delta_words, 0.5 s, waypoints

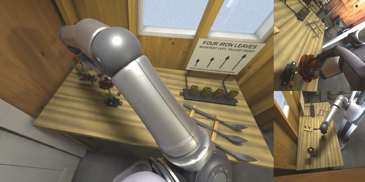R -140 378 355, 0 100 0, 87 0 -49, 18, tips 13 22 104, 20 54 106, 5 53 105, -8 36 47. Base. Head -31 53. Camera 1443, 0 80 61, 100 0 0

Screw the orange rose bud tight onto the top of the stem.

R down 1 away 1 ccw 5 open 10t500495500i499508500m500507500r500499502 B500500500
